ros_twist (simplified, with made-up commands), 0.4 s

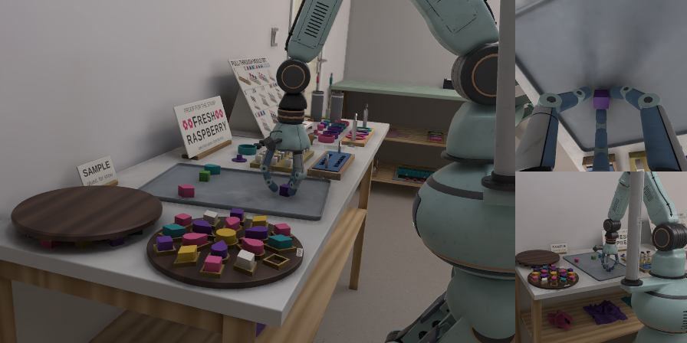R 350 104 27, 0 0 -100, 82 -57 0, 34, tips 0 -25 147, 21 12 147, -21 13 147. Base. Camera -58 1112 365, 41 -87 -27, -89 -44 5

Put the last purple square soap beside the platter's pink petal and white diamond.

twist: {linear: {x: 0.000, y: 0.000, z: -0.002}, angular: {x: 0.00, y: 0.00, z: 0.00}}
gripper: {position: 0.023}
thumb: {thumb_x: 0.000, thumb_y: 0.013, thumb_z: 0.000}
index: {index_x: -0.013, index_y: -0.007, index_z: 0.000}
middle: {middle_x: 0.013, middle_y: -0.008, middle_z: 0.000}
cmd_vel: {linear: {x: 0.000, y: 0.000}, angular: {z: 0.000}}
